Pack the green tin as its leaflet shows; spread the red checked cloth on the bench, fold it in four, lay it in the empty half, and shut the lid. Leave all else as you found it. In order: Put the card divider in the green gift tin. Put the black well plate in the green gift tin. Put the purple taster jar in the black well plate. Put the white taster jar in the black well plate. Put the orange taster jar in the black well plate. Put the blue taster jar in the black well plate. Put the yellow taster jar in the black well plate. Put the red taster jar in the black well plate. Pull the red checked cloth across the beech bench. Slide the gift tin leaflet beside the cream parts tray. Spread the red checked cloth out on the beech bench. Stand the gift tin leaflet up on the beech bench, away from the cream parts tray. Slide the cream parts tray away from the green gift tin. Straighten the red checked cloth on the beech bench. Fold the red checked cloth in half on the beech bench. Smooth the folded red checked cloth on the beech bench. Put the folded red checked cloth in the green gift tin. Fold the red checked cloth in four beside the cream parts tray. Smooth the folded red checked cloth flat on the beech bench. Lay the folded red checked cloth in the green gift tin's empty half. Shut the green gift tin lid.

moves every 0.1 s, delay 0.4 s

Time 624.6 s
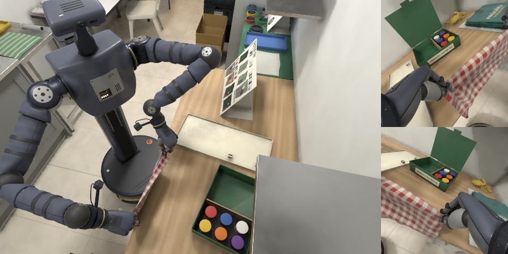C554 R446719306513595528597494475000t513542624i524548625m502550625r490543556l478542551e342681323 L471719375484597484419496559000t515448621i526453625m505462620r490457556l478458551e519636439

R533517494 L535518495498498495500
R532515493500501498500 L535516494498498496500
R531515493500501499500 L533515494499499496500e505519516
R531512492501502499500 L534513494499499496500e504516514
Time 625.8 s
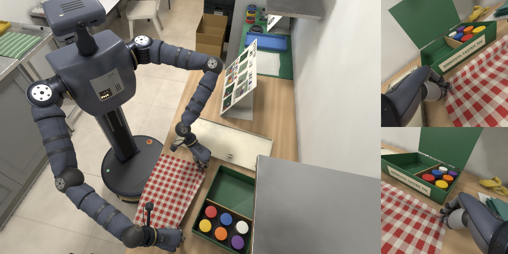C554 R487743297520592533595490471000t513542624i524548625m502550625r490543556l478542551e390689331 L513743367504597477417516554000t515448621i526453625m505462620r490457556l478458551e524656451

hold
R500500498499500501500t504521491i496492496m504490495l500500501 L502500502t503484492i494509496m500502499l500500501
R500500495498500501500t503508496i499501500m504499498r500499502l500500502 L503500503t501498498i496500499m501491502r500501502
R500499494497500501500t502491500i501512502m503512500r500498506l501497504 L503501504t500518503i498488501m501477505r500502506l501502505
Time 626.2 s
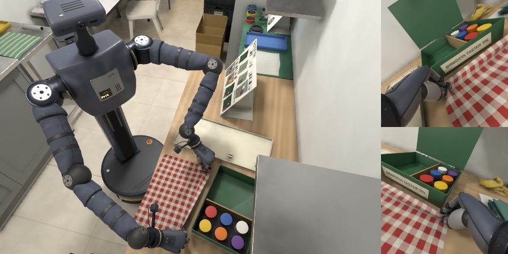C554 R490744297521592533595489470000t513542624i524548625m502550625r490543556l478542551e395688333 L516744367505597476417517553000t515448621i526453625m505462620r490457556l478458551e524657451

R500500494496501501500t500482500i500517500m500518500r500498509l501497507 L503501505t501526504i499482500m501473506l501502508
R501501493495501502500t498481500i499516498m500518500l500499504 L503501505t501529505i500479500m501476507r500501504l501502506e502505510
R503501493494500502500t499488500i499510498m500509500r500499505l500500502 L502500504t501536506i499481499r500500502l500501504e501508509
R505500492494500502500t500496500r500500502l501500502 L502501504t499516501i499493499m501489502r500500502
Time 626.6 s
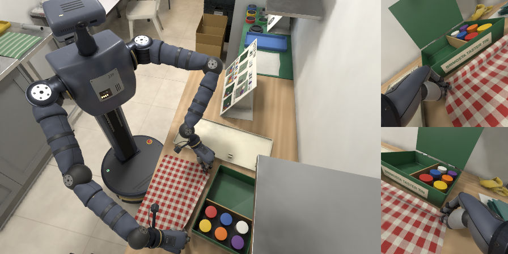C554 R491744296520593531595490470000t515542624i524551626m507552626r490543556l478542551e396687333 L517744367505597476417517553000t514448621i525451625m505461619r490457556l478458551e524657452

R505500491494501502500m500499500 L502501504t499505500i500499500r500500502
R505501490494501502500 L502502504t499500501i500502501r500500502
R505500489494501501500t500501500l500500501 L502502504t498499501i500502501m500499500
R504499489495501501500 L503503505r500501501
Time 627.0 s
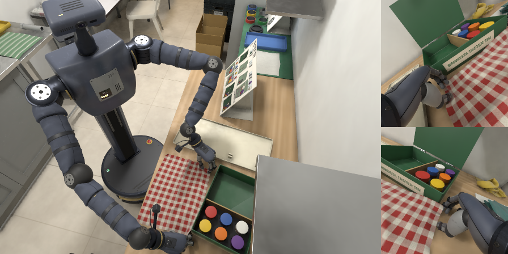C554 R491744293518595525595490470030t515524624i524569625m506570625r490540565l478539557e398686333 L518745369505597476417517553025t516473624i524431625m506437624r490459562l479461558e524659455

R503498490495500502500 L503501505t497500500i500501500r500501501
R502490494497500501500 L502493503
R501485498 L501485501
R498488499 L500486500
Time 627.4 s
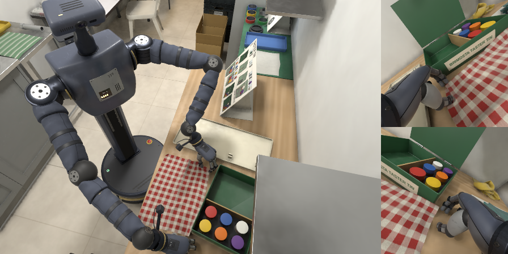C554 R493745288516597516595489470030t515524624i524570625m506569625r490540566l479539559e403682335 L519744370505597476417517553031t517477624i524430625m507431625r490459565l478461559e525659457

R499495500 Lt501499500
hold
hold
hold
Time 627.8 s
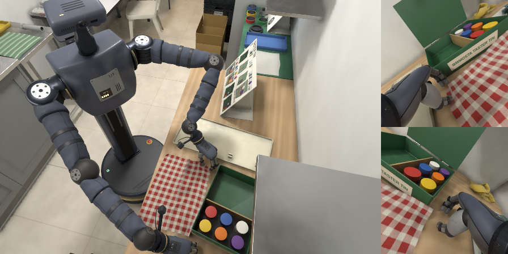C554 R494741285515598512595489470030t515524624i524570625m506569625r490540566l479539559e404680334 L520742372505597476417517553030t514476624i524431626m507431625r490460566l478461559e525657459

hold
L499499499
L499499499
hold
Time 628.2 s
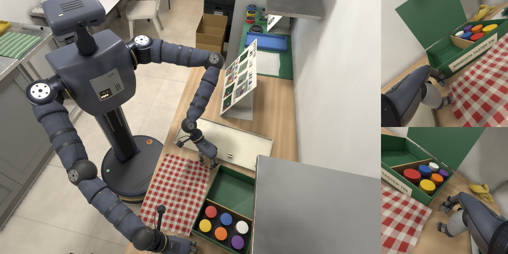C554 R494740285515598512595489470030t515524624i524570625m506569625r490540566l479539559e403680334 L520740372505597476417517553030t515476624i524431626m507431625r490460566l478461559e525657459

hold
R499491501t500490500i500509500m500510500 L499492501t500508500i500492500m500491500
R496483504499500501500t500485500i500515500m500515500 L496484501501499500500t500515500i500485500m500485500e501489500
R488483511498500503500 L487483503504496501500e499487491
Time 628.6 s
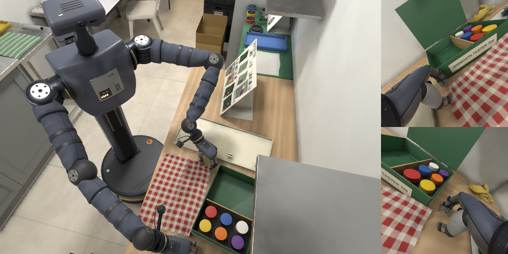C554 R494740285515598512595489470030t515524624i524570625m506569625r490540566l479539559e403680334 L519740371505597476417517553030t515476624i524431626m507431625r490460566l478461559e525657459

R481489519497500504500i500507500e458505482 L477487504506493502500e497490484
R476494524497500504500 L470492505508490503500e495494476
R473497528497500505500 L466495506509489503500
R472499530496500506500 L465497506510489503500
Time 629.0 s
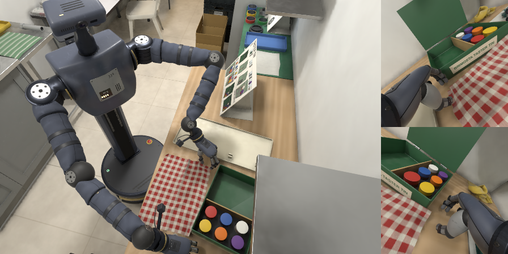C554 R493736286514598511595490470046t515516624i524578625m506578625r490540566l479539559e399680331 L519737372505597476417517553044t515482625i524423626m507423625r490460566l478461559e526654460

R472499530496500506500 L466498507510489503500
R477499525497500505500 L472499506508491503500
R483499518498500504500 L480499504506493502500
R490499511 L489500502
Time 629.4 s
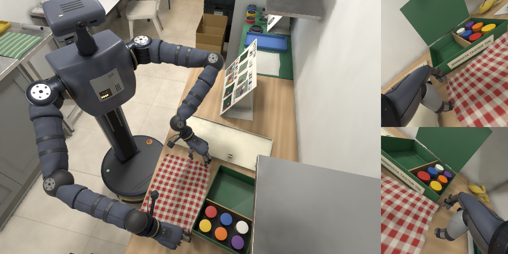C554 R484733295508599506595494470060t515510624i524585625m506584625r490540566l479539559e381683325 L507733374504599487410509543059t515490624i524416626m507416625r490460566l478461559e524652451

L496501501501499501500
R499500501500499501500
hold
hold
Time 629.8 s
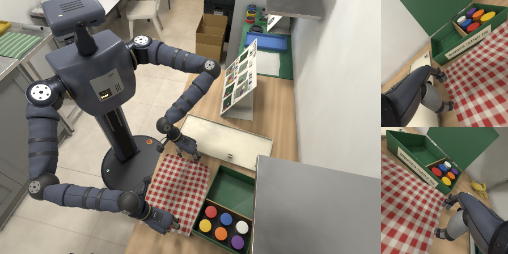C554 R473733305501600500595499470060t515509624i524585625m506584625r490540566l479539559e370683323 L495732377501600499405501531059t515491624i524416626m507416625r490460566l478461559e520653441

hold
R500508500 L500508500e498500496
R501517500 L500517500e497507495
R500525500 L500524500e496515495
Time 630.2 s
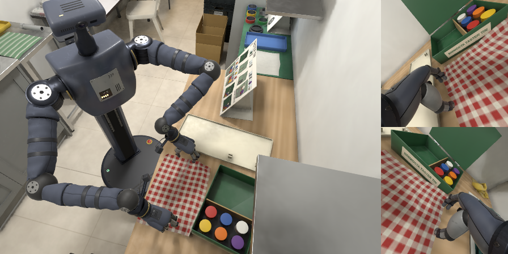C554 R472733306500600500596500471060t515509624i524585625m506584625r490540566l479539559e369683322 L494732377500600500405500530059t515491624i524416626m507416625r490460566l478461559e520653440

R500526499 L500526500e497516497
R500522500 L500522500
R500515500 L500516500500500500500
R500508500 L500508500
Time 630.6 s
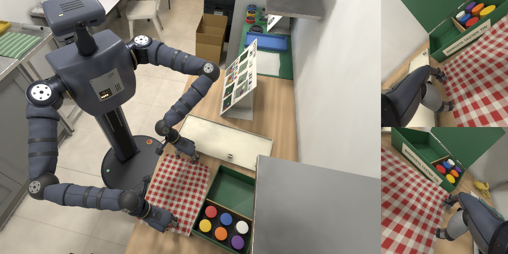C554 R472737306500600500596500471060t515509624i524585625m506584625r490540566l479539559e370684323 L494737377500600500405500530059t515491624i524416626m507416625r490460566l478461559e519654439

R500503501
hold
hold
R500501500
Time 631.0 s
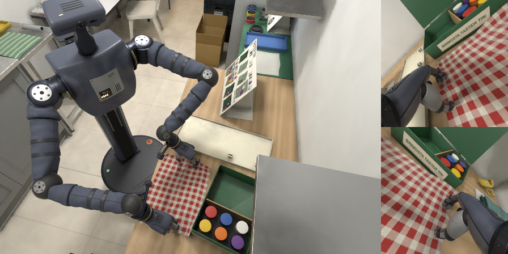C554 R472746306500600500596500471060t515509624i524585625m506584625r490540566l479539559e371688325 L494746377500600500405500530059t515491624i524416626m507416625r490460566l478461559e518660438

R500502500 Lm500499500
Rm500501501
hold
Lm499500501
hold
Rt500505500i500495500m500496500 Lt500496500i500504500m500504501
Rt500506500i500494500m500495500 Lt500495500i500505500m500505500
Ri500494500 L500502500t500495500i500505500m500505500
Rt500505500i500495500m500495500 Lt500496500i500505500m500505500
Rt500504500i500496500m500495500 Lt500496500i500505500m500505500
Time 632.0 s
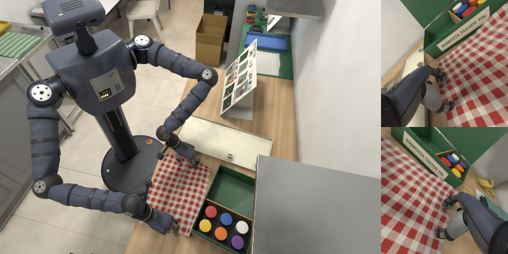C554 R472746306500600500596500471060t515509624i524585625m506584625r490540566l479539559e371688325 L494745377500600500405500530060t515491624i524416626m506416625r490460566l478461559e518661437

Rt500504500i500496500m500495500 Lt500496500i500505500m500505500
Rt500504500i500496500m500495500 Lt500496500i500505500m500505500
R500502499t500504500i500496500m500496500 Lt500496500i500506500m500505500
Rt500504500i500496500m500496500 Lt500496500i500506500m500505500
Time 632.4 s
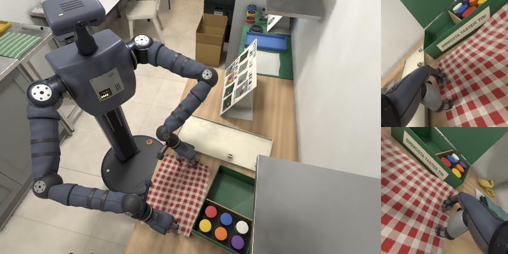C554 R472746307500600500596500471049t515514624i524578625m506579625r490540566l479539559e371688325 L494745377500600500405500530049t515486624i524421626m506420625r490460566l478461559e518661437

Rt500504500i500497500m500496500 Lt500495500i500506500m500505500
Rt500504500i500496500m500496500 Lt500495500i500506500m500505500
Rt500504500m500496500 Lt500495500i500506500m500505500
Rt500505500i500497500m500496500 Lt500495500i500506500m500505500
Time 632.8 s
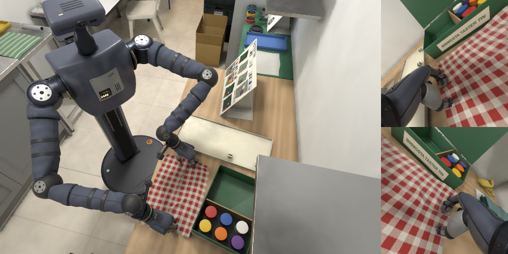C554 R472746306500600500596500471040t515518624i524572625m506573625r490540566l479539559e371688325 L494745377500600500405500530040t515482624i524427626m506427625r490460566l478461559e518661437

Ri500497500m500496500 Lt500495500i500506500m500505500
Rt500505500i500497500m500496500 Lt500495500i500506500m500505500
Rt500505500i500497500m500496500 Lt500494500i500507500m500505500
Rt500505500i500497500m500496500 Lt500494500i500507500m500505500
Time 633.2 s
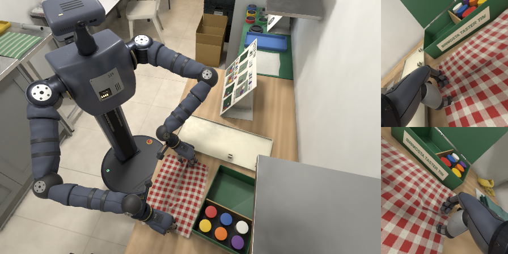C554 R472746306500600500596500471033t515520624i524568625m506568625r490540566l479539559e371688325 L494745377500600500405500530028t515477625i524434626m506433625r490460566l478461559e518661437

Rt500505500i500497500m500496500 Lt500494500i500507500m500505500
Rt500505500i500496500m500496500 Lt500494500i500507499m500505500
Rt500506500m500496500 Lt500494500i500508499m500505500
Rt500506500i500496500m500496500 Lt500494500m500505500
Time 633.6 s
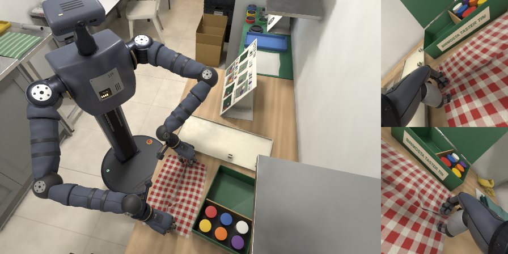C554 R472746306500600500596500471025t515524624i524564625m506563625r490540566l479539559e371688325 L494745377500600500405500530016t515471625i524441626m506439625r490460566l478461559e518661437

Rt500506500i500496500m500496500 L501502500t500493500i499504499m500506500
Rt500506499i500496500m500496500 Lt500491499m500506499
Rt501506499i500496500m500495500 Lm500502499
Rt501506500i500496500m500495500 Lt502483494i497507497m499506496r500500499l500500499
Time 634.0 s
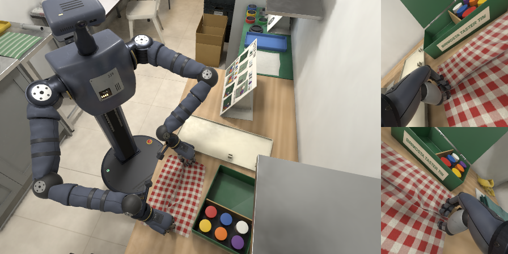C554 R472746306500600500596500471015t515529625i524560625m506558625r490540566l479539559e371688325 L494745377500600500405500530003t515465625i525450626m506445626r490460566l478461559e518661438

Ri500496500m500495500 Lt503473489i495512495m499511494r500500497l501500497
Rt500505500i500495500m500495500 Lt504466484i494516493m499515491
Rt500502499i500494499 Lr500500497l501499497
Rt500502499i499493499m500499499 Lr500500497l501499497
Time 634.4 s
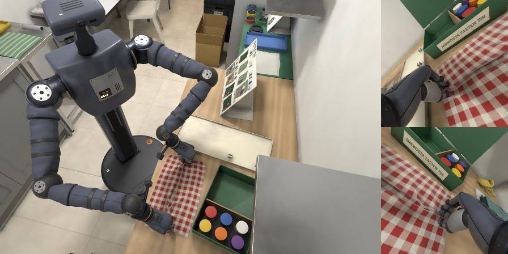C554 R472746306500600500596500471004t515535624i524556625m506553625r490540566l479539559e371688325 L494745377500600500405500530000t514464626i525451625m506449626r490460566l478461559e518661438

Rt501511497i498496498m499496497
Rt502522493i497493497m499491495r500500497l500500498 Lr500500497l500500498
Rt503532487i496488494m498486492l501500497 Ll500500498
Rt504533485i496486493m498485491r500500497 Lr500499497l500500498
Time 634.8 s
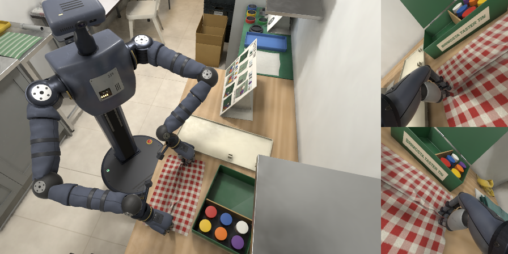C554 R472746306500600500596500471001t515535626i525552626m507550626r490540566l479539559e371688325 L494745377500600500405500530000t513461625i524453625m505450625r490460562l479461556e518661438

Rr500500497l501501497 Ll500499498
Rt503531486r500500497
Ri495486494r500500497l500500498 Lr499499499l500499499
Rr500500497l500500498 Ll500499499
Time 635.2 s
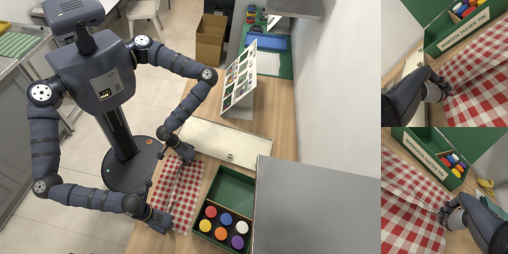C554 R472746306500600500596500471000t515537625i524552626m507551626r490540564l479539558e371688325 L494745377500600500405500530000t512461625i524454624m504450625r490460559l479460553e518661438

Ri496485494l500501498 Lr500499499
Rr500501497l500501498 Lr500498499
Rl500501498
Ri498485493r500501498
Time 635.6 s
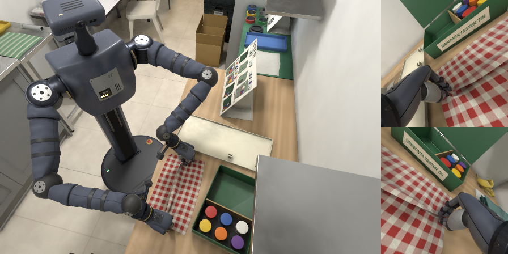C554 R472746306500600500596500471000t515538625i524552625m507551626r490540561l479540555e371688325 L494745377500600500405500530000t512461625i524454624m504450625r490459557l479459551e518661438

Rr500501499l500501499
hold
Rm498485492r500501499
Rr500501499
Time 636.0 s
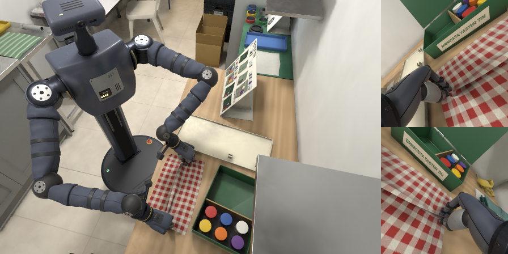C554 R472746306500600500596500471000t514537625i522552626m507550626r490541558l478541552e371688325 L494745377500600500405500530000t512461625i524454624m504450625r490457556l478459551e518661438

R499498500 L500497501
R498490500 L499489501
R497477500 L497477501
R494466501e491484491 L494466502e503479501
R490461504 L491461503e502476500
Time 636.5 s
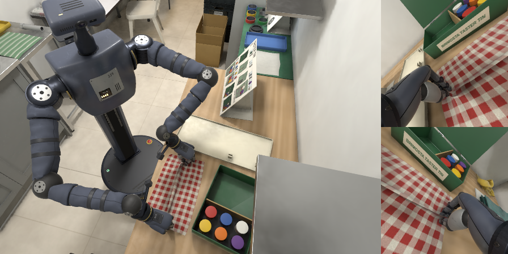C554 R472746307500600500596500471000t513537625i519552626m506550626r490542556l478542551e371688325 L494745377500600500405500530000t512461625i524454624m504450625r490457556l478459551e518661438

R486460505 L486461504e501478499
R480463506 L479464507e499483495
R473468508e487491496 L472468508e495486490
R466472511e466487496 L466473510e492490484
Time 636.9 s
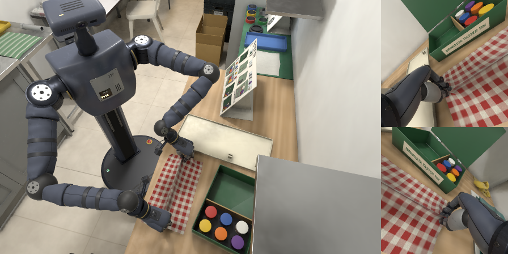C554 R470735307500600500596500471000t514537625i519552626m506549626r490543556l478542551e368685323 L492734378500600500405500530000t512461625i524454624m504450625r490457556l478459551e519656438

R460478513 L461478512e487492478
R457481512 L459481513e482480472
R458483513 L458483513e475468467
R464485511 L464486511e477475472
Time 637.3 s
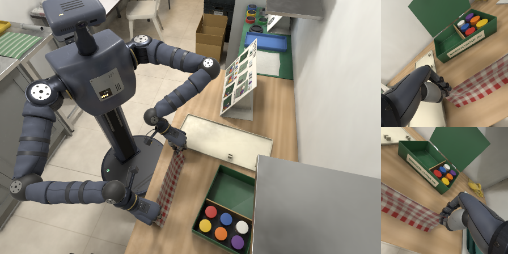C554 R461720310500600500596500471000t514537625i519552626m506549626r490543556l478542551e360679320 L482720381500600500405500530000t512461625i524454624m504450625r490457556l478459551e518648437

R473491509 L474490508e483490481
R485495505 L486494505
R495498503 L496498502
R500500501
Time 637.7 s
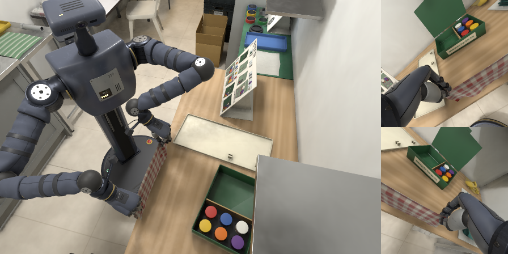C554 R443712315500600500596499470000t514537625i519552626m506549626r490543556l478542551e342672320 L465712386500600499405501530000t512461625i524454624m504450625r490457556l478459551e511639425

L500500500
hold
hold
hold
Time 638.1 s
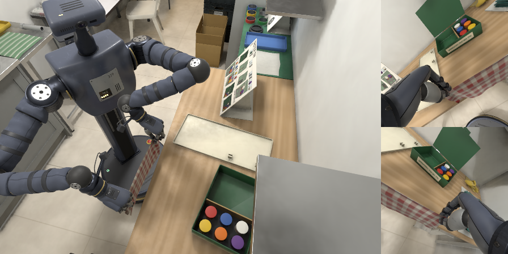C554 R438710317500600500596500471000t514537625i519552626m506549626r490543556l478542551e334669322 L460710388500600500404500530000t512461625i524454624m504450625r490457556l478459551e506637420

hold
hold
R508507497 L508508498
R517516495 L517516495
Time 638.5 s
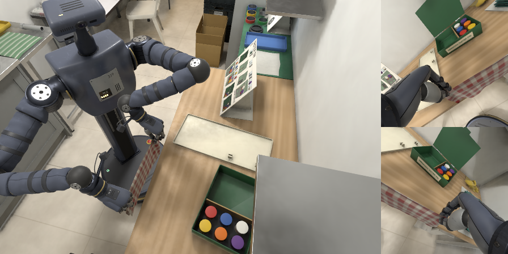C554 R438710317500600500596500471000t514537625i519552626m506549626r490543556l478542551e334669322 L459709388500600500405500530000t512461625i524454624m504450625r490457556l478459551e506637420

R527524492 L527524492
R533528490 L532528490
R534531490 L534531490
R532531490 L533531490e510512514
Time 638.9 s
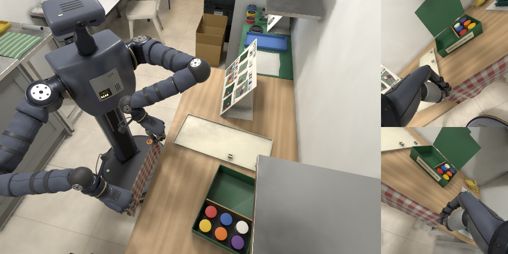C554 R440712316500600500596500471000t514537625i519552626m506549626r490543556l478542551e336670321 L461712387500600500405500530000t512461625i524454624m504450625r490457556l478459551e507637421

R532531490 L532531490e508511512
R532531490 L532530490e507513511
R533530490 L533529490
R533527490 L533527490
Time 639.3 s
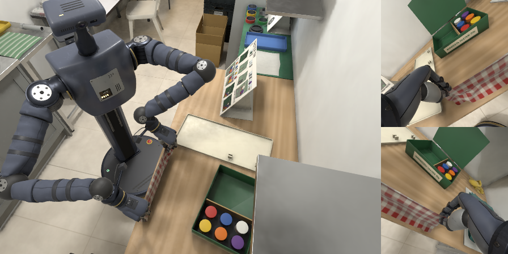C554 R453724312500600501596501471000t514537625i519552626m506549626r490543556l478542551e348677321 L475724383500600500404500530000t512461625i524454624m504450625r490457556l478459551e513643427

R533523490 L533523491
R532517490e535503508 L532518491e504505507
R528512491 L528512492e502502505
R522508492 L522508493e502501504
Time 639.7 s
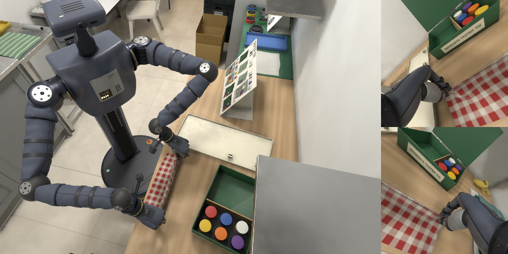C554 R467737308499600501596501471000t514537625i519552626m506549626r490543556l478542551e363684322 L489737378500600500405500530000t512461625i524454624m504450625r490457556l478459551e516648432

R512504496 L512504496
hold
L500499500
R499500500
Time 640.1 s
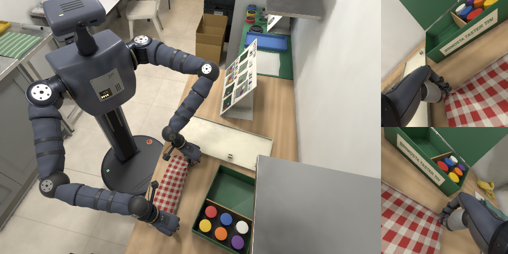C554 R480744304499600501596501471000t514537625i519552626m506549626r490543556l478542551e378686326 L502744375500600500404500530000t512461625i524454624m504450625r490457556l478459551e518651435

hold
hold
hold
hold
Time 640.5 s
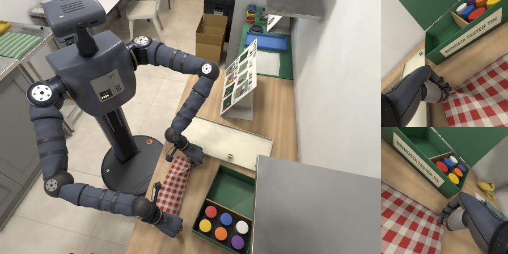C554 R482745303500600500596500471000t514537625i519552626m506549626r490543556l478542551e381687326 L504745374500600500405500530000t512461625i524454624m504450625r490457556l478459551e518651436

L500500500
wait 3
R501500499t504528488i501486494m499489493r499500501l500500501 L501500500t505475490i496507497m501509495r500500501l500500501
R503500499t503511495i503497498m500502498r500500503 L502500500t503501500i501486504m502487502r500501502l501502502
R504499499t501492499i504514500m500513500r500498508l500499504 L504500500t503533502i504460504m502464503r500501505l501502505
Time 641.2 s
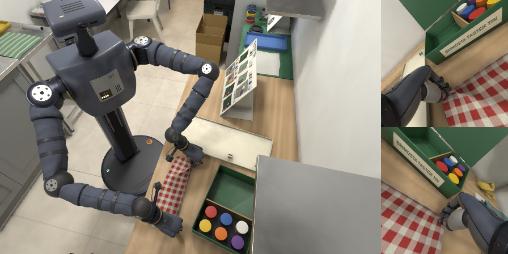C554 R482745303500600500596500471000t514537625i519552626m506549626r490543556l478542551e381687326 L504745374500600500405500530000t512461625i524454624m504450625r490457556l478459551e518651436

R503499499t500484500i502519500m500517501r500499506l501498505 L504500499t502545500i502455501m501459501r500502505l501502507
R503500499t500481501i502518500m499519500r500499503 L503500499t501540498i500464498
R503500499t500489500m499512500r500500502 L502500499t500521497i497482497m500481497r500500502
R503500499t500497500i500503500m499505500r500500502l500500502 L503500499t500507498i498487497m500491498r500500502l500500502
R503499500r500500502 L503500499i499488497r500500502
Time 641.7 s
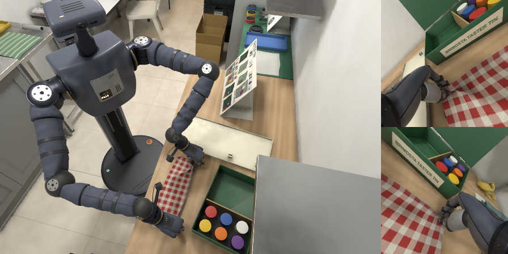C554 R483745303500600500596500471001t515538623i522555625m507554625r490542560l478541553e382687327 L505745374500600500405500530014t514466626i526438628m506435627r490458558l479460553e518651437

R503500500l500500502 L503500499i500490497r500500502
R503498499r500499501 L503498499r500500502
R501489499 L502490500
R497479499 L500481499500502500500r500501501
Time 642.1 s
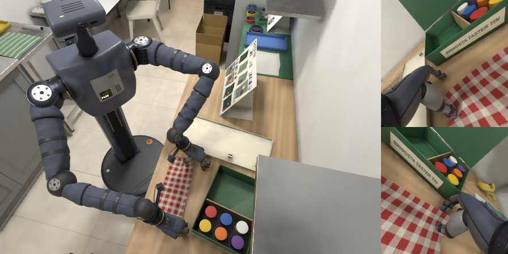C554 R484745303500600500596500471036t515521624i524572625m506572625r490541564l478540557e384687327 L506745373500600500405500530087t515506624i524407628m506401626r490459563l479461559e519651437

R484474498500501500500l501499501e481487490 L495479496500507500500r500501501
R469474497500502500500 L491482492500513500500
R456478494500502500500 L490488489500517500500
R449484493500502500500 L489494488500518500500e499491499
